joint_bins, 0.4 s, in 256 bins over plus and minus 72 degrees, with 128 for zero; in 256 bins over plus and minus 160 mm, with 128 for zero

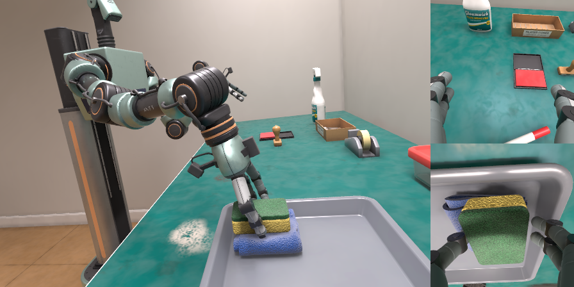R joints 56 42 35 32 -82 -124, 619 -635 43, 31 0 -95, 0 100 0, 76, tips 0 -47 146, 12 46 147, -12 46 147. L joints 19 0 136 0 -107 90, 541 238 182, 74 0 -67, 0 -100 0, 126, tips 0 75 145, 12 -74 147, -12 -74 147. Torso joints 532. Camera 647 -1089 282, -19 96 -22, 98 16 -13

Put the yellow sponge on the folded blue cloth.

128 128 130 128 126 129 154 128 128 128 128 128 128 128 128 128 128 128 128 128 128 128 255 128 128 128 128 128 128 128 128 128 128
